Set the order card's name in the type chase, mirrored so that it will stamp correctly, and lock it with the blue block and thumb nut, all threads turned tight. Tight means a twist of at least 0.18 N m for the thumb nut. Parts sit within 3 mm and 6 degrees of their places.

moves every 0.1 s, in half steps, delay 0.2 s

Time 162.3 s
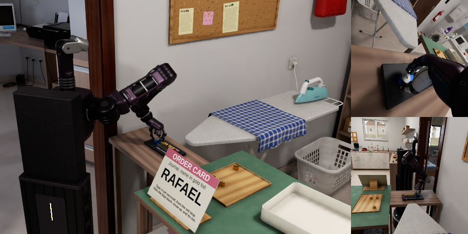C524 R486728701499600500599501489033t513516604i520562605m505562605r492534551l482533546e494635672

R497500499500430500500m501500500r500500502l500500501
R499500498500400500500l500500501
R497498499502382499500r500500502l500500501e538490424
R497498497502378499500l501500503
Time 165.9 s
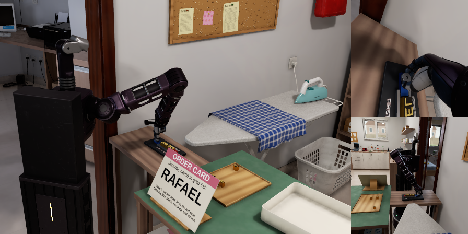C524 R486728701499600500504500600020t511523604i520556605m505555605r492533549l482534544e505630645

R496498501499624498500
R496498501501624497500t502513497r500501499l500500499e464510594
R498498501500624500500t502512497i499495499m500495498
R498498501500618500500t502509498i499497499m500496498e458510575
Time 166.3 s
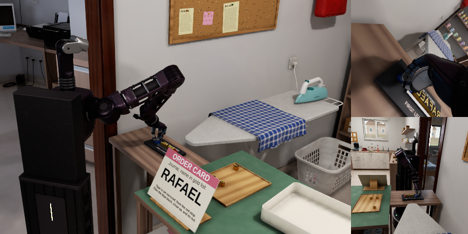C524 R486728701499600500577501564020t513523604i520556605m505555605r491534548l482535543e500632661

R498498501499594498500t501503500i500499500m500499500
R498496501499564498500t500499500i500501500m500501500r500499501l500500501
R497496499500532500500t500497500i500504500m500503500
R497498499t501496500i500506500m500505500
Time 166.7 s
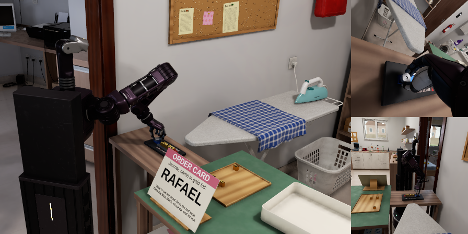C524 R486728701500600500600500499022t512521605i520557605m505555605r492535547l482535543e494634672

Rt501495500m500506500r500500503l501498502
R496500501499500498500t501497500r500499503l500499502
Rr500500505l501499505
R497498499r500500504
